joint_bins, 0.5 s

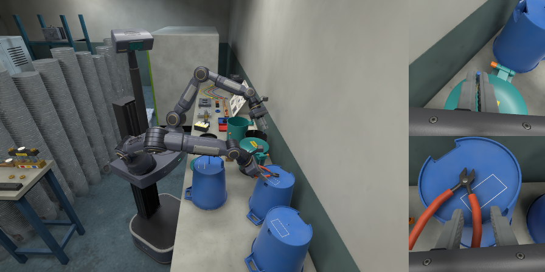R joints -2 56 29 61 138 -35 0, 723 8 256, 57 41 -71, 56 -83 -2, 35. L joints 11 23 -6 79 24 42 120, 626 333 325, 65 -30 -70, -40 -92 3, 3. Torso joints 588. Base. Camera 844 -719 908, -44 72 -54, 85 52 0

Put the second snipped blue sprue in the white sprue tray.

128 129 128 128 128 129 128 0 162 110 113 130 138 146 111 0 128 128 128 128
